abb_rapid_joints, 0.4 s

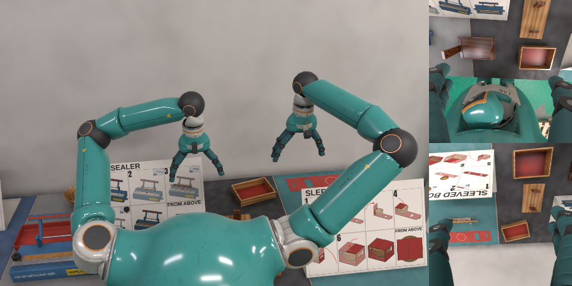R joints 10 132 24 105 136 -95 -59, 328 -339 408, 1 0 -100, 0 100 0, 126, tips 0 -75 146, 12 74 147, -12 74 147. L joints 120 36 -55 104 -63 106 12, 300 -20 386, 1 0 -100, 0 -100 0, 126, tips 0 75 145, 12 -74 147, -12 -74 147. Torso joints 472. Base. Camera -620 -9 1094, 83 -6 -55, -9 -100 -3
T_ROB_R: MoveAbsJ [10.5,132.4,24.4,105.5,136.0,-95.3,-59.1], vmax, fine, tool0;
T_ROB_R: g_MoveTo 126.1;
T_ROB_R: Set_thumb [0.0,-74.9,145.6];
T_ROB_R: Set_index [11.5,73.6,146.7];
T_ROB_R: Set_middle [-11.5,73.6,146.7];
T_ROB_L: MoveAbsJ [119.5,35.9,-54.5,104.2,-62.7,106.3,12.3], vmax, fine, tool0;
T_ROB_L: g_MoveTo 126.1;
T_ROB_L: Set_thumb [0.0,75.1,145.4];
T_ROB_L: Set_index [11.5,-74.1,146.5];
T_ROB_L: Set_middle [-11.5,-74.1,146.5];
Set_torso [471.6];
Set_base [0.0,0.0,0.0];

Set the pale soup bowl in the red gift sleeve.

T_ROB_R: MoveAbsJ [8.3,132.5,25.2,105.2,135.9,-94.6,-59.4], vmax, fine, tool0;
T_ROB_L: MoveAbsJ [118.1,35.6,-54.2,104.0,-63.2,106.6,12.0], vmax, fine, tool0;
Set_torso [472.5];
